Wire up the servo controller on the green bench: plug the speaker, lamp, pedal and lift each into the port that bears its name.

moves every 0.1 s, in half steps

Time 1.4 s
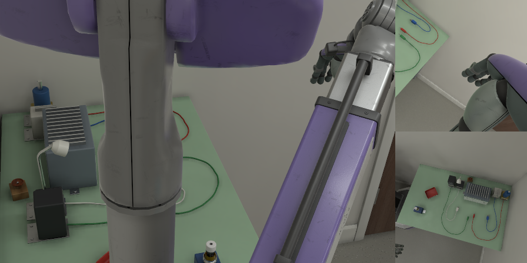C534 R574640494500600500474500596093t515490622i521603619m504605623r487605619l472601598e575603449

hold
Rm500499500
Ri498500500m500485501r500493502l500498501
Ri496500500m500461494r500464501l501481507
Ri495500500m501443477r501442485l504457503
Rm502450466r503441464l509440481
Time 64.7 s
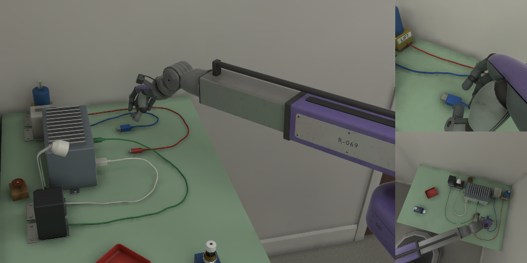C534 R463726597455587481468505595010t517527604i518569605m507536587r491531578l482532570e516678564

R509546540
R504534516502500501500
R502520501
hold
hold
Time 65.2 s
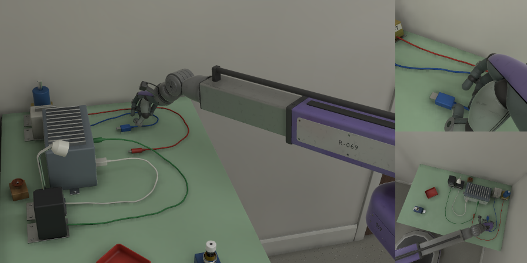C534 R464732601455587481468504595010t517527604i518569605m507536587r491531578l482532570e517685569

hold
hold
hold
R502496497
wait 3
R490502497
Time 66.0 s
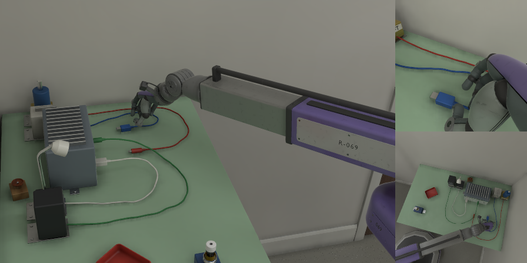C534 R464732601455587481468504595010t517527604i518569605m507536587r491531578l482532570e517685568

R481508496500498500500
R477520496501496498500
R480530495
R486534496
R494530499t500501501i500498500
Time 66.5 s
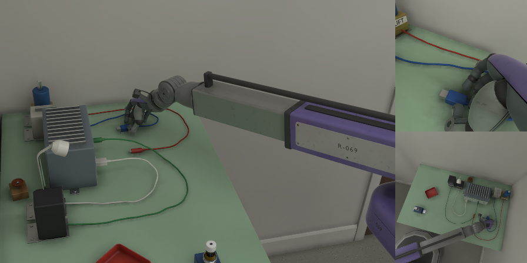C534 R459738600456588481466504594010t517527604i518568605m507536587r491531578l482532570e513690568

R498520499t500505500i501495499
R501512498i501495499
Ri501495499
Rt500502500i500496499
Rt500498500i500499500
Rt501503498i501495498m500499497r500499497l501500498
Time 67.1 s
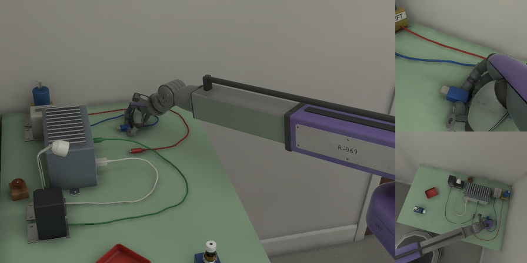C534 R459741600456588481466504594004t517530604i519563604m507536587r491531578l482532570e512693568

Rt501508497i502491496m500498496r500499496l501499496
Rm500498496r500499496
Rt500505498i500494498m500498496r500499496l501499496
Rt500506497i500494497m500498496r500499496l502500496
Rt500507497i501492496m500499496r500499496l501500496
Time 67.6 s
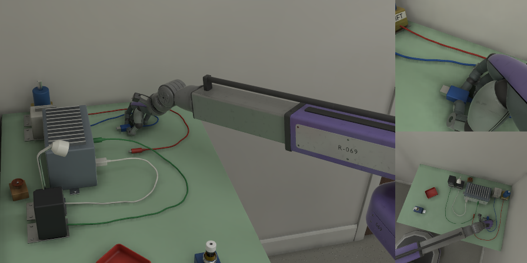C534 R459741600456588481466504594000t518532604i518561604m507533580r492530572l484531563e513693568

R501494498t501508496i502491495m500499496r500499496l501500496
R501482498t501509496i502490495m500499496r500499496l500499496
R499460497t500508496i501491496m500499496r500499496l500500497
R498438492t500504497i501494497m500499496r500499496l500500497
R492424479502502501500i501495498m500500496r500500496
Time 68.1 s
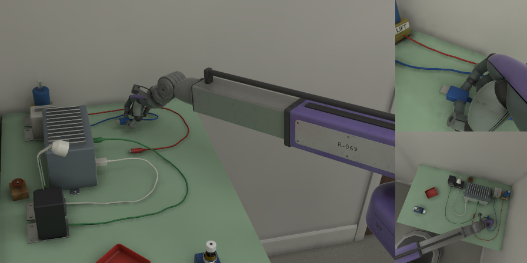C534 R459732599456588481467504594000t518533604i519562605m507532574r492528567l483531558e512687568

R486420461500506500500t500503498
R476432442500508500500m500501498l500500501
R467458425500508500500r500501498
R461492424500508500500t500504497i501493496m500500499
R461522436500508500500i501494497r500501498
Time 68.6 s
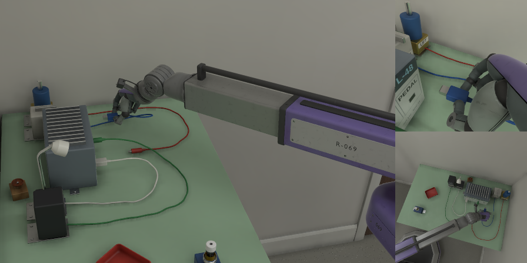C534 R451722584455588484473504596000t518533604i519562605m507532571r492529565l483531557e506676554

R470536457500506500500t500503498l501500500
R479534476
R490522489l501500501
R496510495
hold
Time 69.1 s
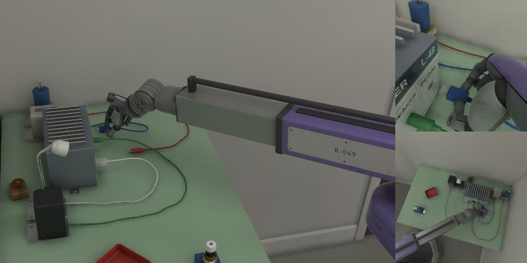C534 R447729579454588485475504597000t518533604i519562605m507532571r492529565l483531557e501682548

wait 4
R502498501
hold
hold
hold
R497498498498498499500
R491496495
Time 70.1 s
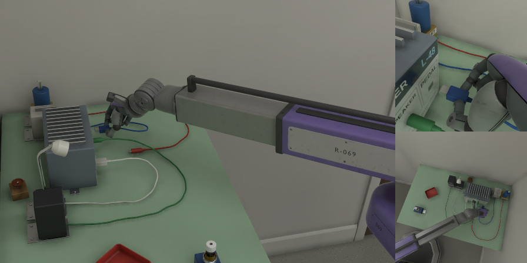C534 R446729579455588484474504596000t518533604i519562605m507532571r492529565l483531557e501682548

R487496495498496499500
R485498494
R487498495
R487498495
R490498497499500502500
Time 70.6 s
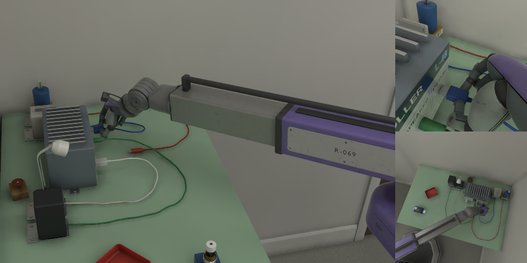C534 R442728578455588483473505596000t518533604i519562605m507532571r492529565l483531557e497682548

R492498498
hold
Rt501504498
R498498496t501505497i501492496
Rt501506497m500500499r499500498
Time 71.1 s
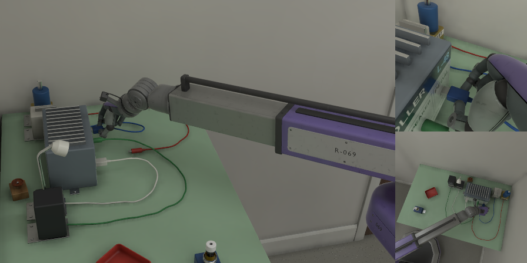C534 R442728578455587482473505596000t517533604i518562605m507532571r492529565l483531557e497682548

Rt502507496i502491495l501500500
Rt502508496i502490495
R498498499498500499500t502515492i503484490m500500501r500500499l500500501
R495498497492500498500t504523486i505478483
R493498496490502497500t504524484i505477482
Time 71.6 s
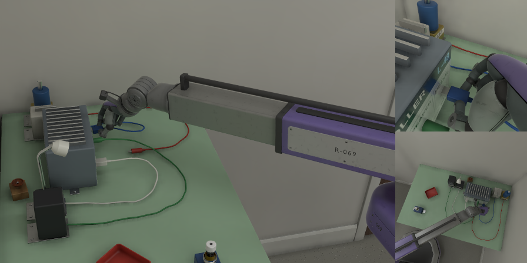C534 R442728578456587480473509596000t517533604i519560604m507532571r492529565l483531557e496681549

R490500494492504498500t504525483i505477482
R486500492494506499500m500500499r500500498l501500500
R483500490496506500500
R484500491497504498500
R483500490497504498500
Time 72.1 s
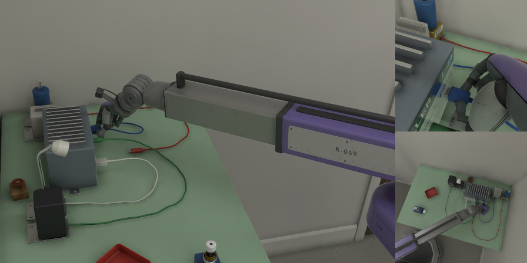C534 R441728577456587478478514596000t516533604i519561604m507532570r492529564l483530557e494680549

R481500489497504498500
R479500488
R478500490498502499500
hold
hold
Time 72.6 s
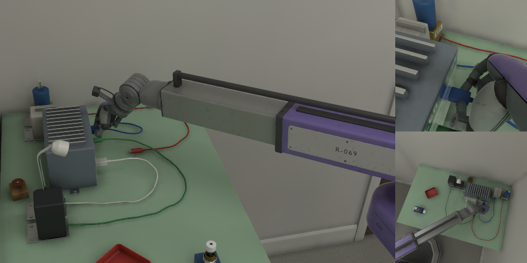C534 R439728577455586477480515597000t515534604i519561604m507532570r492529564l483530557e492680549

R487502490
hold
R489502491t504520488i504481487
R495500497t501507497i501493497r500500499
R503498502t500499500i500501500r500500501
R506498506r499500500
R504498505t500499500r500500499
R502498504t500499500i500501500r500500499
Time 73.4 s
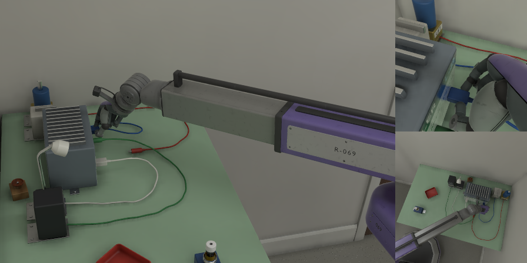C534 R440728577456587477480516597001t515532605i518563604m507532570r492529564l483530557e492679550

Rt500497500i500503500
Rt500495499i499505501m500501505r500500503l500500502
Rt501496499i499503501m500502510r499501506l500501508
Rt502497498m500502511l500500506
R504490498t502502499i500498500m499503512r499502510l500502511
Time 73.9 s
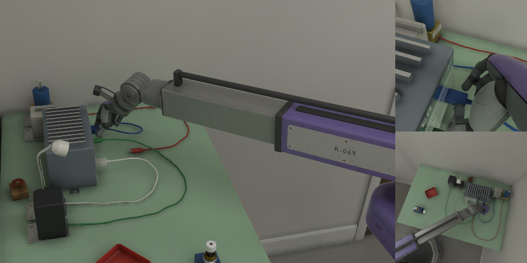C534 R440728578456587477480516597008t516527604i518567605m507534579r492530570l482531562e492679550

R507478500t502507498i501494498m499502505r500501505l500501507
R522464499t502513496i502489494m500500498r500500499l501501502
R544454496t502515494i503487492m500498496r500499496l501499496
R572458491503498502500t500497501i499504502m500501503r500501503l500501502
R597468485508494502500i498509505m500501505r499501503l500500504
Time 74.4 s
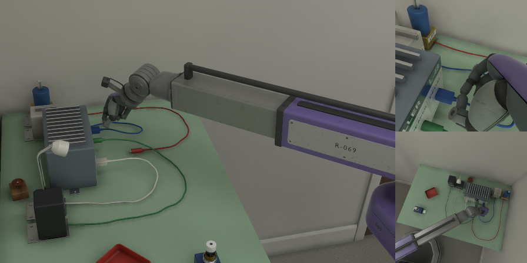C534 R448720577456587478479515597000t519539600i520556600m506534582r492530574l483531566e501673549

R611490481510490503500m500501503
R613510478511488504500m500501502r500500501l500501502
R602532481511490504500
R576550484510492503500
R548556489506494501500
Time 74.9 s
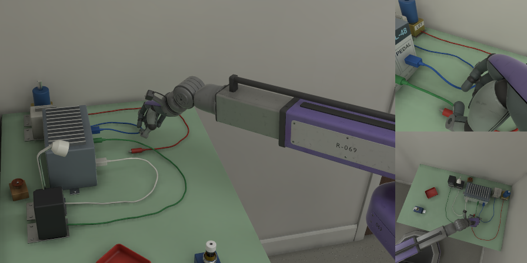C534 R473725573454587482471505596005t518530603i518565605m506536587r492531578l482532570e527678542

R522546494503498499500
R506530497l500500501
hold
R500502500
hold
hold
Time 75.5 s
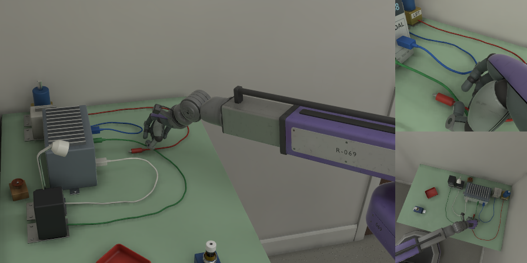C534 R475732572455587483470504595005t518530603i518565605m506536587r492531578l482532570e530684541

R501498491502500497500t500501501
R499500481503502490500t500502500i501497499m500500499r500500499l501500499
R496508472506504482500t499501500i500499500m499500500r499500500l501500500
R497516470507506481500t500501500i500499500m499500500
R497524477505504484500t500504498i500496498m500499498r500499498l501500499
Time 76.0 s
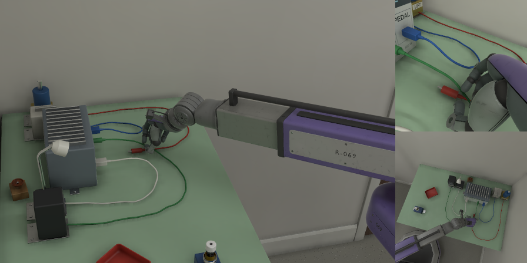C534 R475734568463592486473503596003t518532604i518564605m506536587r491531578l482532570e525684536

R499526490502502492500t500499500i500499500m501500500r500500499l500501501
R496518507t500502499i500497499m501500499r500500498l501500500
R495508520t500499501i500501501m500501501r500500501l500501501
R493502528
R493500528
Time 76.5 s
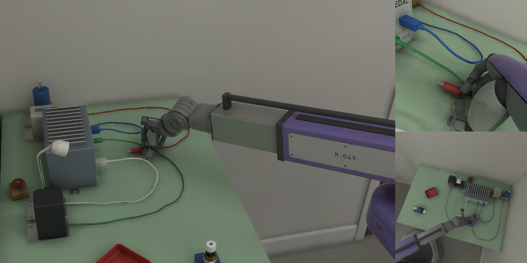C534 R474738570466593488474503596001t518533603i519562604m506536586r491531578l482532570e523687537

R496502519m500500501
R499506509i499501500r500500499
R502510501
R500512500
R501510498
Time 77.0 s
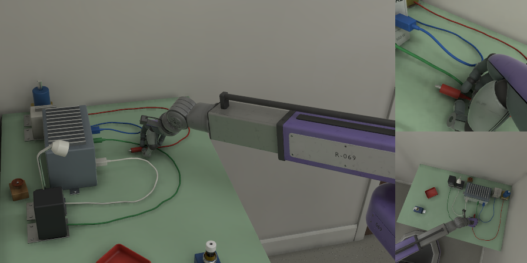C534 R473740573466593488474503596002t518533604i518563604m506536587r491531578l482533570e522688539

R500506500i500501501
hold
R502500501
hold
hold
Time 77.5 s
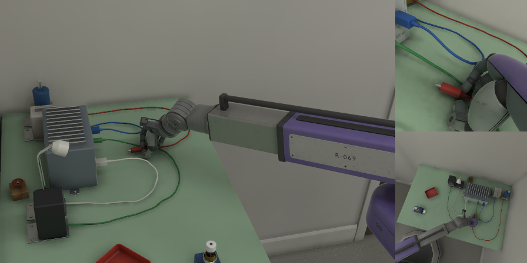C534 R473741573466593488474503596002t518533604i519563605m506536587r491531578l482533570e522689540

hold
R499498502t500503500i500497499
R500498504t500505500i500495499
hold
Ri501496499
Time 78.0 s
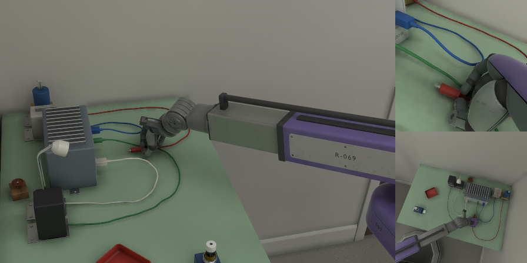C534 R473741573466593488474503596000t518537604i519558604m506536587r491531578l482533570e522689540

Rt500498500i500500501
Rt500500499i500497499m500500499r500500499l501500500
Rt501504497i501495497m500498496r500499496l501499497
Rt500506497i501494496l502499496
Rt500507497i501494497m500498496r500499496
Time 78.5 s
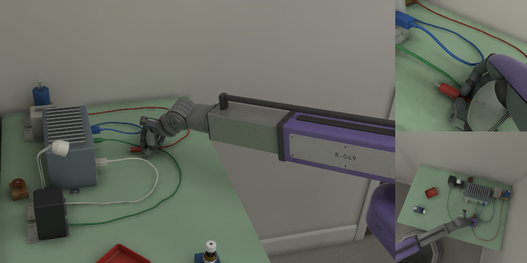C534 R473741573466593488474503596000t518536604i519556603m506535583r491530575l483532567e522689540

Rm500498496r500499496l502500496
Rm500498496r500499496l501499496
R501496498i501495498m500499496r500499496l501499496
R500492496t501505497i501496498m500499496r500499496l501499496
R501484491m500499496r500499496
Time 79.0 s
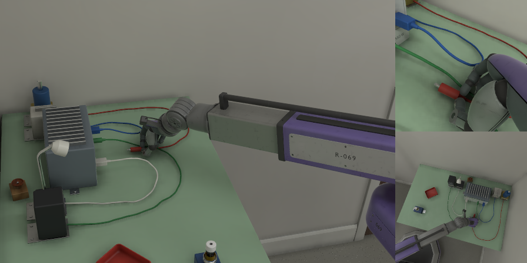C534 R473740573466593488474503596000t518537605i519556603m507532577r492529570l484530560e522689540

R500478484m500500497r500500496l500501499
R498474476498500499500t500505497m500500497
R491470467497500498500
R485470463494498499500
R478472462489496498500r500500497
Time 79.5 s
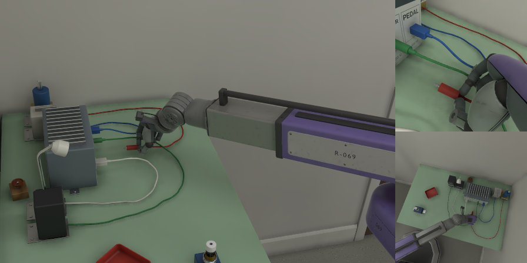C534 R471733566467593485473506596000t518537605i520556603m507532574r492529568l483531559e520683535

R474476466488494497500
R468478467488494497500
R466482471488494497500m500500499
R462484473486494496500l501500500
R464486479488494497500i501495497r500500497
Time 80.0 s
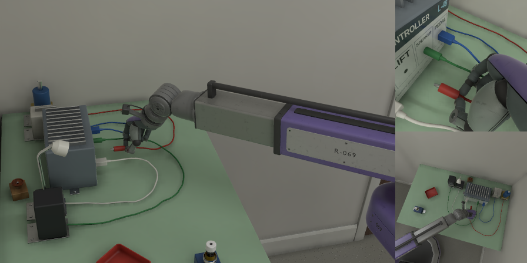C534 R462729558471592473469518593000t518537605i520556603m507532573r492529567l483531559e512677534

R466490483m500500499
R473494487496498500500
R480496491t500506496m500500499
R489496496t500505497i500496498
R497498498
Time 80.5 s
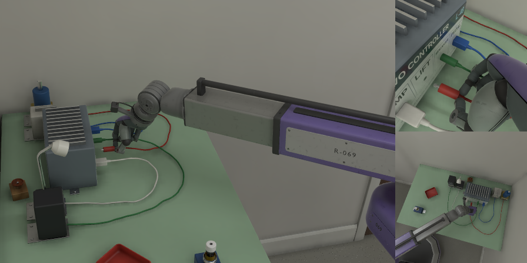C534 R457728556471591470468520592000t517537605i519556603m507532572r492529566l483531558e506675534

Rm500500501r500501499l500500502
hold
hold
R497498498500502500500
R490498497
R485498494500504500500
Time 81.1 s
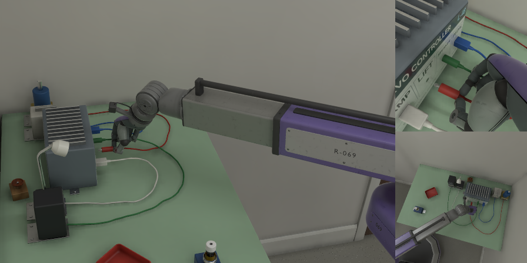C534 R456728555471591470469521593000t517537605i519556603m507532573r492530566l483531559e505676534

R485500494
R487498495
R490498497
R492498498
R495498497
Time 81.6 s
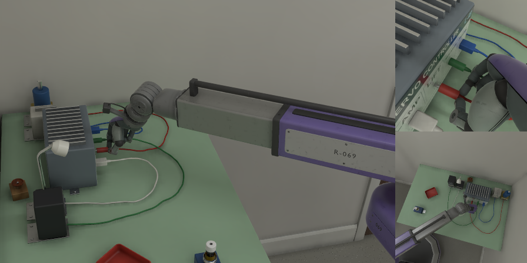C534 R453728555471591470470521593000t517537605i519556603m507532573r492530566l483531559e502676533

hold
Rt501505497r499500499
Rt501506496i501495497r499500498l501500500
Ri501494496m500500499l501500499
Rt502508496i502493496m500500498r500500497
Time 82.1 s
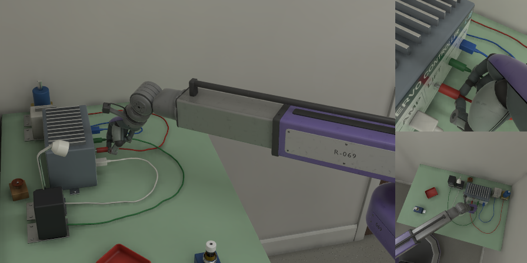C534 R452728555471591470470521593000t517537605i519556603m507532572r492529565l483531558e501676533

Rt502509494i502492495l501500499
R501498498501500503500m500500498
R501498498
Rt501509495
Ri499493496
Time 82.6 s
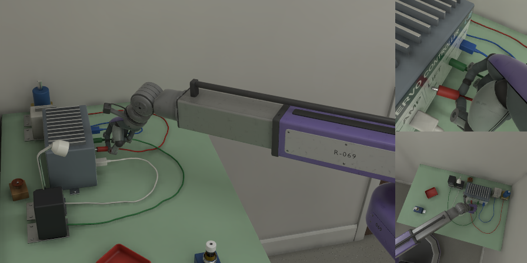C534 R452728554470591471470520593000t517538604i522554602m507532570r492529564l483531557e502676533

R499498497
hold
R497498498i501494496
hold
Rt502507496i501494497
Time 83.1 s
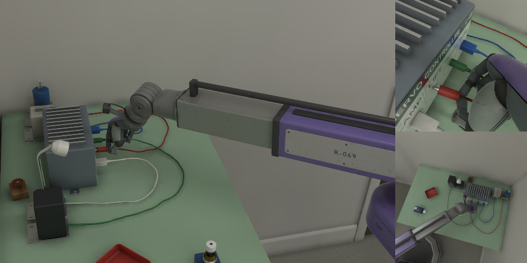C534 R452728554470591471470520593000t516538604i520554602m507532570r492529564l483531557e502676533

Rt503508495i502494496
Rt503509495i502493496
hold
hold
hold
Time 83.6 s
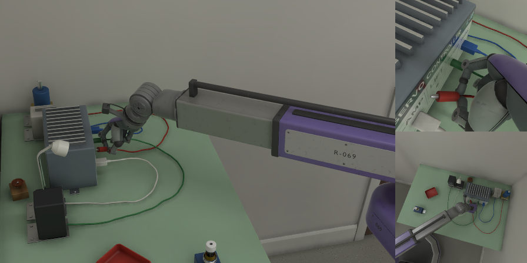C534 R452728554470591471470520593000t516540604i525553603m507532570r492529564l483531557e501676533

R506498501
R514498504
R525498505501502498500
R533500508504506498500
R538504511507514495500
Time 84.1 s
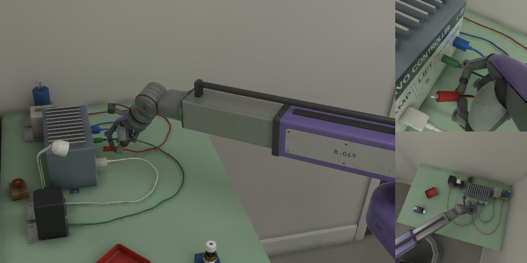C534 R457728556470591473472519594000t516540604i525553603m507532570r492529564l483531557e505676533

R540508512513518494500
R540514512514520492500
R537520512515522490500
R531526511515522490500
R524530510514522492500
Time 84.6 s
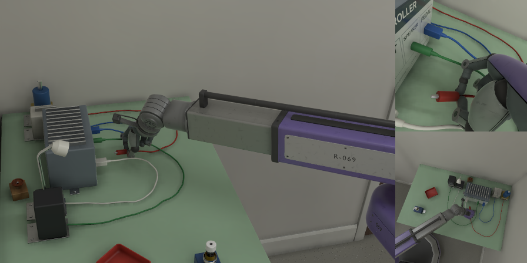C534 R465733559473596489491509599000t516540604i525553603m507532570r492529564l483531557e508680527

R519534507511518493500
R511532504510514494500
R506526501
R502518501
Rt502504497i495497497m500501504r499500502l500500502
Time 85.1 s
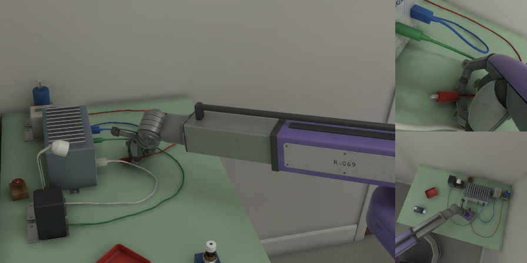C534 R468740561476597496499503600000t516540604i525553603m507532570r492529564l483531557e506687524

Rt501497500i494505501m500502509r499499506l500500508
Rt501492502i495510502m500502513r499501510l500500510
R501498498t501491501i498511502m499502511r500501506l500501510
Rt501493500r500501503
Rt501498499i499503500m500501503r500501503l500502504
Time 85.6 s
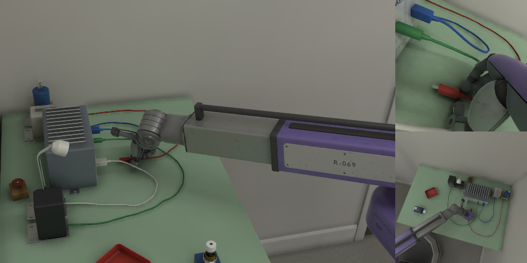C534 R467740560476597496499503600005t517530604i518566605m506535585r492530575l482531568e506687524

Rm500501502r500501503
Ri500499500m500501502
Rl501500501
R502496501
hold
hold
R501498498
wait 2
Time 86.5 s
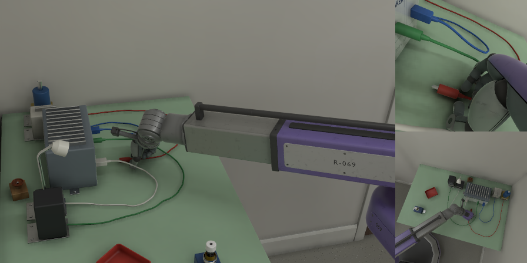C534 R468740560476597496499503600005t518531604i518565605m506536587r492531578l482532570e506687524

R500500500499490506500t500501500i500499499
R499500502499478513500t500503499i500496498m500500498r500500499l501500499
R500500504499474518500t500501500i500499500m500501500r499500500l500500501
R498500503500476516500t500503499i500497499m500500499r500500499l500500499
R499502502498486511500t500500501i500501501m500500501r500500501l500501501
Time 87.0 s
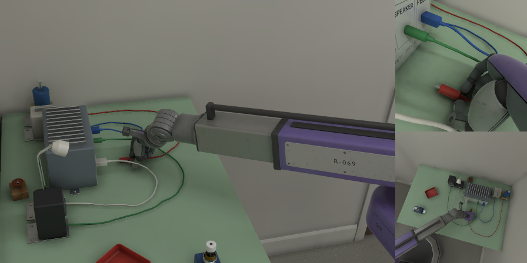C534 R467740561467594491482503598001t518533603i518562604m506536586r491531577l481532570e513689527

R500500500m500500501
hold
Rt500501500i500499500
Rt500505500i501495499r500500499
hold
Ri501495499
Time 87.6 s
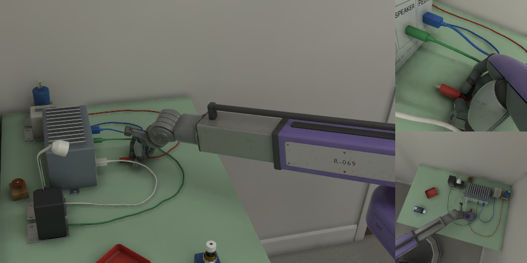C534 R466741561466593490481504598000t518536604i519559604m506536587r492531578l482533571e514689528

Ri500496499
Rt500499499i500499500l501500500
Rt500503497i500496498m500499497r500499497l501499498
Rt500506496i501494497m500498496r500499496l501499496
Rm500498496r500499496l502499496
